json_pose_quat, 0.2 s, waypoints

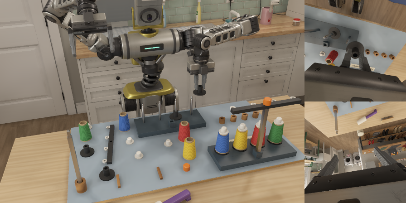R 516 -277 1358, 72 0 -70, 0 100 0, 110. L 336 169 1074, 0 0 -100, 0 100 0, 23. Base. Camera 1401 -266 1652, -85 17 -50, 22 98 -4
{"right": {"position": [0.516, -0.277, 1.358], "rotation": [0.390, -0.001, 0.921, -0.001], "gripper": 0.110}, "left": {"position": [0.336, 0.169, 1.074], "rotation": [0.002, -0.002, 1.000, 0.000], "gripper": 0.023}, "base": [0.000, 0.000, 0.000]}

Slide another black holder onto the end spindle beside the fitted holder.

{"right": {"position": [0.516, -0.278, 1.358]}, "left": {"position": [0.330, 0.149, 1.071], "rotation": [0.000, 0.000, 1.000, 0.000], "gripper": 0.015}}
